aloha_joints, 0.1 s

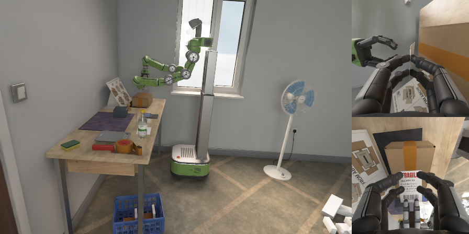R joints -1 7 73 31 70 -140 -115, 578 -120 238, 1 26 -97, -100 7 0, 27, tips 18 -22 146, 18 21 147, -18 22 147, -18 -22 147. L joints 3 19 35 38 109 -120 -50, 586 -9 218, -6 -93 -37, 3 37 -93, 0, tips 19 5 146, 18 -6 146, -18 -7 146, -18 4 146. Torso joints 779. Base. Camera 223 2213 657, -1 -95 -33, -100 -1 6
[0.049, 0.334, 0.618, 0.655, 1.900, -2.087, -0.875, 0.00, 0.019, 0.005, 0.146, 0.018, -0.006, 0.146, -0.018, -0.007, 0.146, -0.018, 0.004, 0.146, -0.026, 0.130, 1.272, 0.537, 1.218, -2.447, -2.001, 0.22, 0.018, -0.022, 0.146, 0.018, 0.021, 0.147, -0.018, 0.022, 0.147, -0.018, -0.022, 0.147, 0.779, 0.000, 0.000, 0.000]

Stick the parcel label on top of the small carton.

[0.050, 0.364, 0.555, 0.610, 1.866, -2.042, -0.974, 0.00, 0.019, -0.006, 0.140, 0.018, 0.014, 0.135, -0.018, 0.006, 0.140, -0.018, -0.008, 0.141, -0.026, 0.126, 1.280, 0.525, 1.205, -2.430, -2.017, 0.22, 0.018, -0.022, 0.147, 0.018, 0.022, 0.147, -0.018, 0.022, 0.147, -0.018, -0.022, 0.147, 0.781, 0.000, 0.000, 0.000]
